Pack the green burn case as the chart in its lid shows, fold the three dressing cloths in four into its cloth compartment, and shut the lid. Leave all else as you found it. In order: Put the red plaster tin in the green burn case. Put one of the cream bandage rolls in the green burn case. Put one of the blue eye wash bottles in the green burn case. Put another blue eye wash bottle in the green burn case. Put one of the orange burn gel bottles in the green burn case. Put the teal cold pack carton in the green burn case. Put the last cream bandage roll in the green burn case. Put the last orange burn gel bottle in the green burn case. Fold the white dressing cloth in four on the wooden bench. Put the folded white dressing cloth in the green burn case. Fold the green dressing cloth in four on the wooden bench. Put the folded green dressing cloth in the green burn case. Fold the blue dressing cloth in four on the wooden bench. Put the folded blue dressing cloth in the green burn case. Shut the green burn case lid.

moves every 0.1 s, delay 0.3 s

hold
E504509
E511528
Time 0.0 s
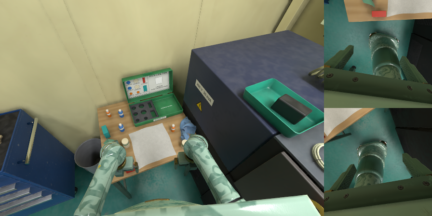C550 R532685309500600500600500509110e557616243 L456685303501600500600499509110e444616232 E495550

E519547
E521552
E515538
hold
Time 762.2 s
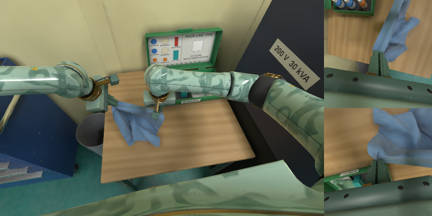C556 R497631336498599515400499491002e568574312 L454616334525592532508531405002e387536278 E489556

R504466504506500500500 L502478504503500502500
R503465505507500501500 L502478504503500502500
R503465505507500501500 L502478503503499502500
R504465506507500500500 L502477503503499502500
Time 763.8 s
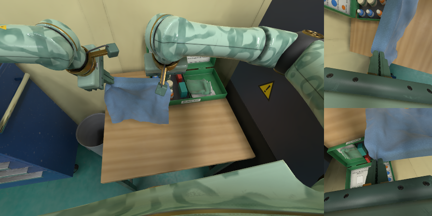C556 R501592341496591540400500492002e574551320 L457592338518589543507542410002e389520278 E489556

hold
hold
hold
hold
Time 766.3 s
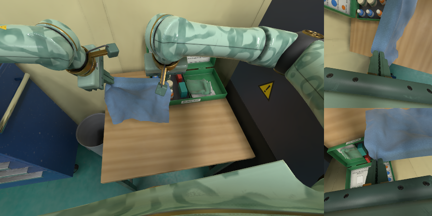C556 R501592342496591540400500492002e574551320 L457592338518589543507542410002e389520278 E489556

hold
L500499500501501501500
R501500500 L499500500501503502500
R501500501 L499501501501507504500
R501501502 L499501501501509505500
R500502502 L499501502501512506500
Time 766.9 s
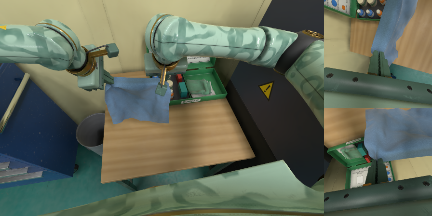C556 R501592342496591540400500492002e574551320 L457592338517589543507543410002e389520278 E489556

R500502502 L498502502502513507500
R500501502 L498502502502514508500
R501501502 L498502502502514508500
R501502502 L498501502502515507500
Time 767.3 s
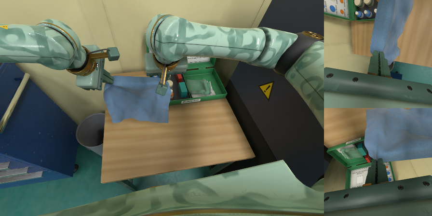C556 R501592342497591540400500492002e574552320 L456592339517589542492544410002e389520278 E489556

R501502503 L498502502502515507500
R501502502 L498502502502514507500
R501502502499500500500 L498502502502514508500
R501502502 L498501502502514508500
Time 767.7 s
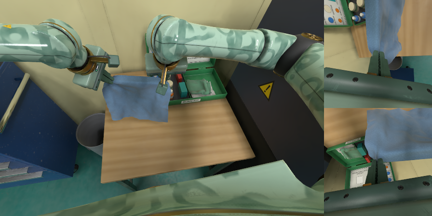C556 R501593343496591540400500492002e575553320 L455593340516590541469544416002e389521279 E489556

R501501502 L498501502502514508500
R501502502 L498502502502514507500
R501502502 L497502502502514507500
R501502502 L497501502502513507500
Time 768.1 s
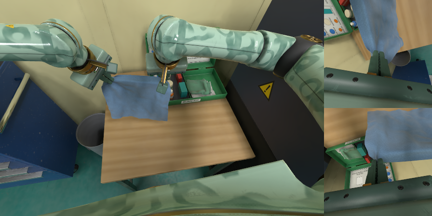C556 R502594345496592539400499492002e575554319 L455594341515590540445541427002e390522279 E489556

R501501502 L498501502502511506500
L499501501501508504500e502498501
L499500500501505503500
hold
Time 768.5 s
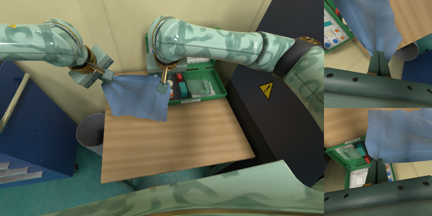C556 R502595346496592539400499492002e575554319 L454595342514591540430538440002e390522280 E489556

R501499500
hold
hold
hold
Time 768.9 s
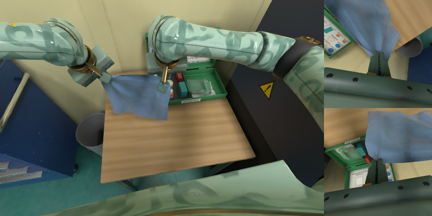C556 R502595346496592539400499492002e575554319 L454595342514591540423535447002e390521280 E489556

hold
hold
hold
hold
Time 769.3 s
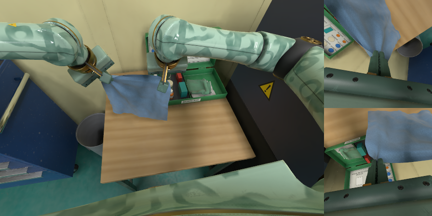C556 R502595346496592539400499492002e575554319 L454595342514591540423535447002e390521280 E489556

hold
hold
hold
hold
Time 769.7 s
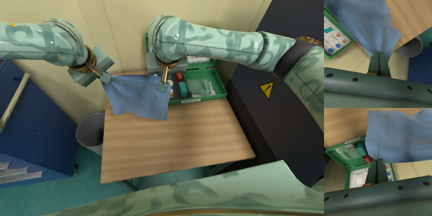C556 R502595346496592539400499492002e575554319 L454595342514591540423535447002e390521280 E489556

hold
R500501501 L500502501500498499500
R501503502499500499500 L501504502499496499500
R502505504498500499500 L502507503499494498500
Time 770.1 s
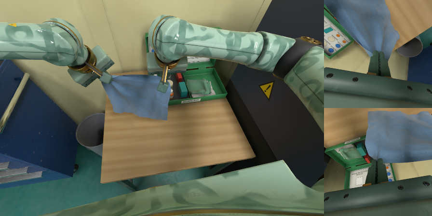C556 R502595346496592539400499492002e575554319 L454595342514591540423535447002e390521280 E489556

R502507507 L503510504498491497500
R502509508498500500500 L504514505497489495500
R502510507 L504516506497488495500
R502510505499500500500 L504517506497488495500
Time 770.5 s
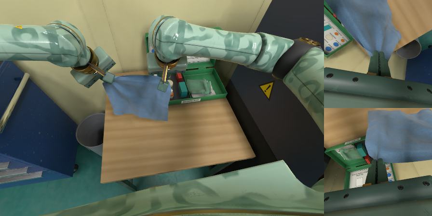C556 R502596347497592538400500492002e575555319 L454597343514591539427536442002e391522281 E489556

R502510503 L504516505497488495500
R501510500 L504515503498490496500
R501510497 L503514502499493497500
R501508495500500500500 L501513501499496498500
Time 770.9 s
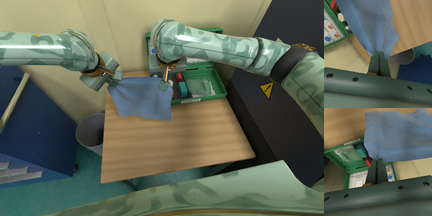C556 R503601350497593536400500492002e575558318 L456605346514592537443538427002e395527284 E489556

R501507494 L501512498
R501505492499500500500 L501510496500499500500
R501504490 L501508494
R502503488 L501506491
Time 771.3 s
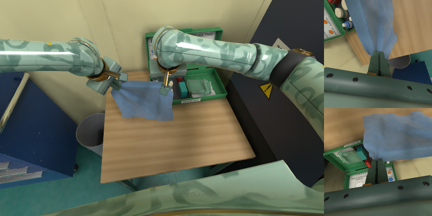C556 R503605349497593536400500492002e576560317 L457610347514592536449538423002e396530286 E489556

R502502487 L501505489
R502502487 L502504487499500500500
R502502488499500499500 L502503486
R502503488 L501502486
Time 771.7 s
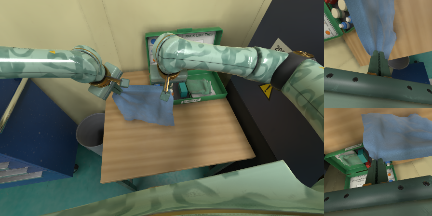C556 R504607345497593536400499492002e577561317 L458613344514592537450538423002e396532285 E489556

R502504488499500500500 L501503486
R502505487499500500500 L502504486499500500500
R502506487 L502506486
R502508488499500500500 L502508486499500500500
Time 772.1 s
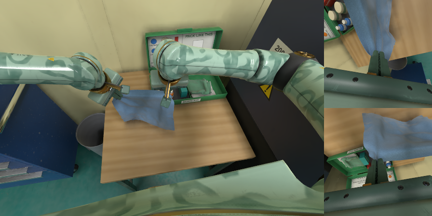C556 R505608339497594535400500492002e578562316 L458615338514592536450538422002e394533284 E489556

R502509488499500500500 L502509486499500500500e499503499
R502509488499500500500 L502509486499500500500e500501500
R501508488499500500500 L502509486499500500500e500502500
R502509488 L501510486498500500500e499507499
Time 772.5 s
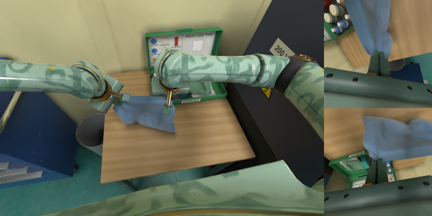C556 R505611335497594533400500492002e579563316 L459618333514593535449537422002e393534284 E489556

R501508489499500500500 L501509487e499506499
R501508489 L502509487e499507499
R502506490499500499500 L502507490499500500500
R502504493 L501505493
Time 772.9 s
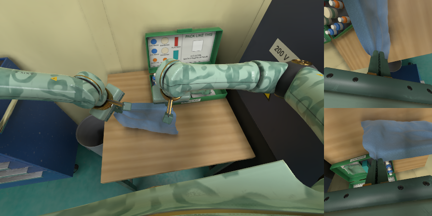C556 R506615330497595532400499492002e579566314 L460623326514593533450535421002e393537283 E489556

R501503496499500500500 L500504495
R500501498 L500502497
hold
hold
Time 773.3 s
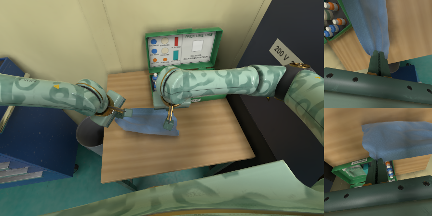C556 R506618327497595531400500492002e579567314 L460625323514594532450535421002e393538283 E489556

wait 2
R500501498 L500500499
R500503497500501500500 L500502498
R500505494500502500500 L499504496499500500500
R500507492499503500500 L499506495499501499500
R500509490499503500500 L499507494499501499500
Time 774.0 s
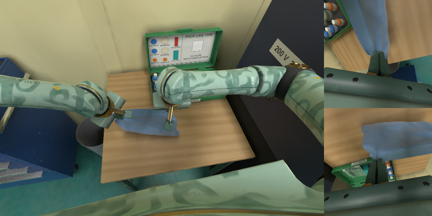C556 R506618326497595531400500492002e580568313 L460625323514594532450535421002e393539283 E489556

R500510490499504500500 L499509493499501499500
R500511489499504500500 L498509493499502499500
R500511489499504500500 L498509493499502499500
R500511488499504500500 L498509493498501499500
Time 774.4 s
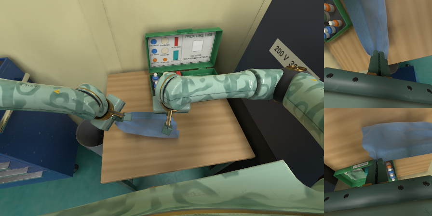C556 R506621324498595530400499496002e579569313 L460628321516594530449534421002e392540283 E489556

R500511489499504500500e497510495 L499509492498501500500
R500511489498504500500e497510495 L499509493499501500500
R501511489498504500500 L499509493499501499500
R500510489499503500500 L498508493499501499500
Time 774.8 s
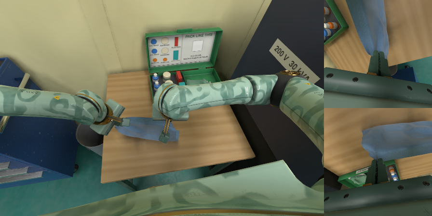C556 R506626318500596528400499502002e577573311 L459632318518594528448533421002e391544281 E489556

R500511489499503500500 L498508493499501499500
R499511489499503500500 L498508493499501500500
R499510490499503500500 L498508492498500500500
R499509490499503500500 L498507492
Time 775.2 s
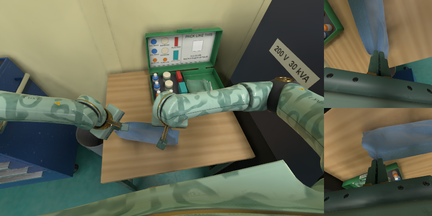C556 R506630315501596526400499507002e577576310 L459636315519595526447532422002e390546280 E489556

R499509490499503500500 L499507493499500500500
R499509490499502500500 L499507493499500500500
R499510491498502500500 L498506493499500500500
R498510491498502500500 L498506493499500499500
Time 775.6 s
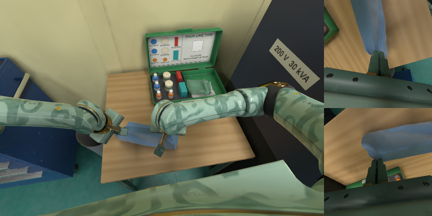C556 R505635310502597525401499512002e575579308 L458639312520595524447531421002e389548279 E489556

R498509491499503500500 L498507493499500499500
R498509490499503500500 L498507493499500500500
R499509490499502500500 L499507493499500500500
R499508491499502500500 L499506493499500500500
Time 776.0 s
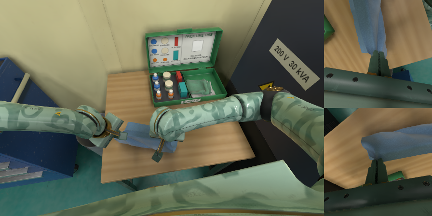C556 R505639307503597523401499515002e574581307 L458642309521595522447530421002e389550278 E489556

R499507493499502500500 L499505495499500500500
R499505495 L499503496
R500503496 L499502497
hold
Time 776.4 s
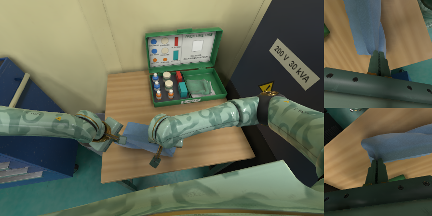C556 R504643303504598521402500518002e572584305 L457645307521595521447529421002e388552277 E489556

R500501499
R500500500 L500500500
hold
hold
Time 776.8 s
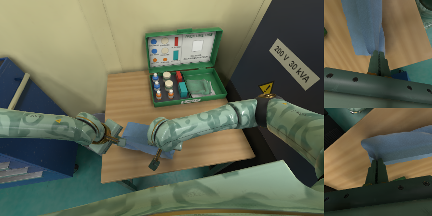C556 R504645301504598521402500519002e572585304 L457646306521596521447529421002e388553277 E489556

hold
L500500500499500500500
R501499501499500500500 L500500501
R501499503 L500500503499500500500
R502498506497500500500 L501500505498500501500
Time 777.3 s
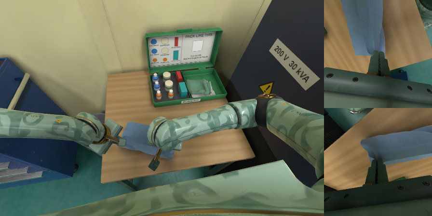C556 R504645301504598521402500519002e572585304 L457646306521596520447528420002e388553277 E489556

R502498509496500501500 L501500507496500501500
R503498511495501501500 L502501510495500501500
R504498512495500501500 L502501511494500501500
R504499513495500501500 L502501512494500502500
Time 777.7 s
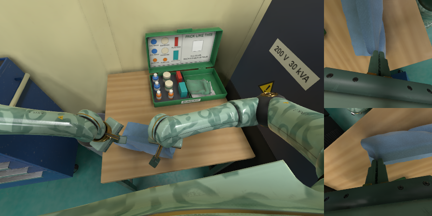C556 R504644303503598518402500519002e573584305 L457646307521596518446526420002e389552278 E489556

R504501513496500501500 L502501512495500502500
R503504513496500500500 L501503511495500501500
R503506513496500500500 L501503511496500501500
R502507512497500500500 L501505511496500501500e512500508
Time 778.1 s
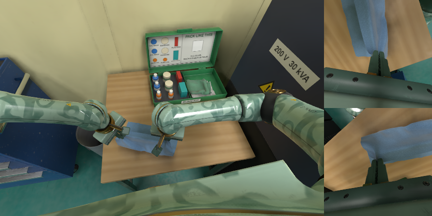C556 R505644308502599511402500520002e576582306 L458647312519598510446519418002e394550283 E489556

R503508512497500501500 L501506511496500501500e513501508
R503508512497500501500 L502506511496500501500
R504508512 L502505510497500501500
R503509511498500500500 L501506510497500501500
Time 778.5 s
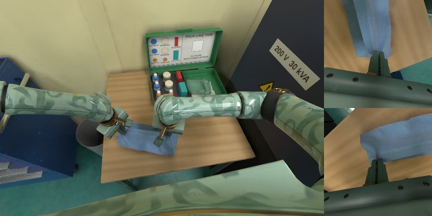C556 R506646314501600506402500520002e577581306 L459649317518598503446513417002e399549286 E489556

R503509510498500500500 L501506510497499501500
R502510509498500500500 L501507509497499501500
R502511508 L501508508498500501500
R502511507499500500500 L500508507498500501500
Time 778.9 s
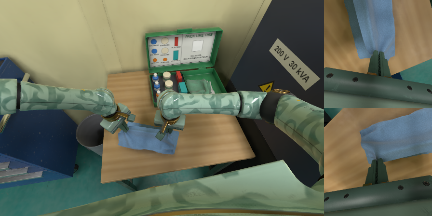C556 R507650319500600502402500520002e577582305 L460651321517598498445508417002e404552288 E489556

R502510507 L500508507498500501500
R502511507499500500500 L501508507498500501500
R502511507 L501508507498500501500
R502511506499500500500 L501509506498500501500
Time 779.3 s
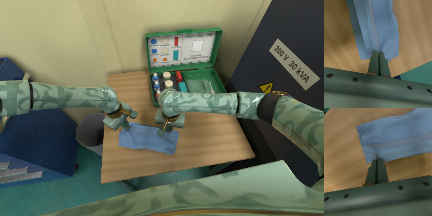C556 R508654323500600500402500520002e576583305 L460655324517598494446504416002e408556289 E489556

R502511506 L500508506498500501500
R502511505 L500508505
R501511504 L500508505499500500500
R501511503 L500509503499499500500
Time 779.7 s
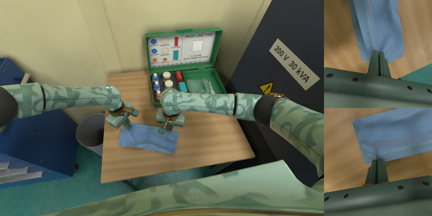C556 R509659326499600498402500520002e575584304 L461659327516598491445501416002e412560290 E489556

R501510502 L500509503499500501500
R501510502 L500509502499500501500
R501511503 L500508503499500501500
R501510503 L500507502
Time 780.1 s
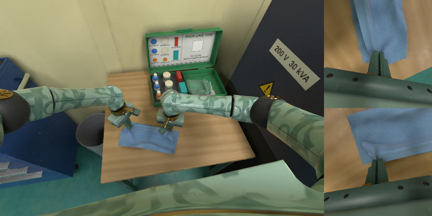C556 R509664328499600498402500520002e573586303 L461662329516598489446499416002e416564290 E489556

R501509502 L500507502499500501500
R501506500 L500505502
R501504500 L500503501
L499501500500500500500
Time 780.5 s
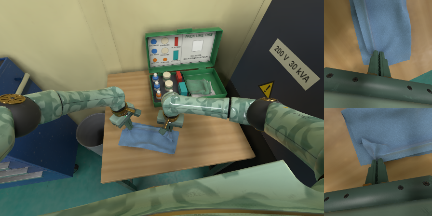C556 R509668329499600499402500520002e571587303 L461666330515598487446497416002e420568289 E489556

hold
hold
L500499500
hold
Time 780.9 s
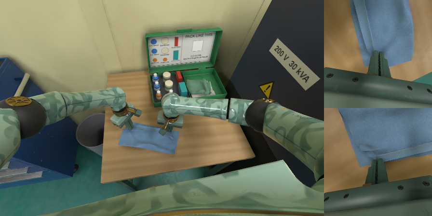C556 R509669329499600499402500520002e571588302 L461667331515598486446497416002e422569289 E489556

hold
R501500500499500500500 L500499501
R501500501 L500499502499500501500
R501499503499500500500 L500499503498500501500
R501499503498500500500 L500499504498500501500
R501499503 L499499505498500501500
